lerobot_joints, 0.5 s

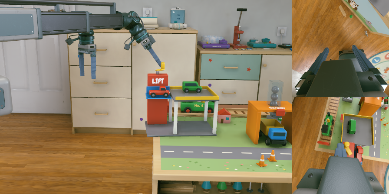R joints -17 202 202 -31 -72 62, 925 -21 781, 44 -37 -82, -64 -77 1, 0. L joints 0 99 104 0 -90 0, 654 168 738, 0 0 -100, 0 -100 0, 80. Torso joints 488. Camera -105 -1014 1012, 66 70 -26, 73 -69 1
{"right_j1.pos": -17.2, "right_j2.pos": 202.1, "right_j3.pos": 202.1, "right_j4.pos": -30.9, "right_j5.pos": -71.9, "right_j6.pos": 61.8, "right_grip.pos": 0, "left_j1.pos": -0.2, "left_j2.pos": 98.9, "left_j3.pos": 103.9, "left_j4.pos": 0.0, "left_j5.pos": -90.0, "left_j6.pos": 0.2, "left_grip.pos": 100, "t1.pos": 487.6}

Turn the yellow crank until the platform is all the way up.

{"right_j1.pos": -15.2, "right_j2.pos": 201.6, "right_j3.pos": 201.6, "right_j4.pos": -30.4, "right_j5.pos": -70.7, "right_j6.pos": 60.0, "right_grip.pos": 1, "left_j1.pos": -0.2, "left_j2.pos": 98.9, "left_j3.pos": 103.9, "left_j4.pos": 0.0, "left_j5.pos": -90.0, "left_j6.pos": 0.2, "left_grip.pos": 100, "t1.pos": 487.6}
